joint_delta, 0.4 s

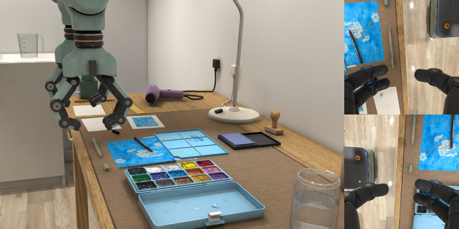R joints -45 65 -29 68 -10 71 4, 639 107 116, 1 1 -100, 100 -1 1, 49, tips 0 -37 160, 15 35 162, -15 35 161. L joints 16 38 13 91 -53 64 -1, 634 325 115, 1 0 -100, -100 1 -1, 49, tips 0 37 160, 15 -35 161, -15 -35 161. Torso joints 459. Camera 532 -759 381, 31 91 -26, 95 -31 2

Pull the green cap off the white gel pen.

R489470495532492505497501t500501500i500500500m500501500 L500472503520506513492501t500499500i500499500m500500500
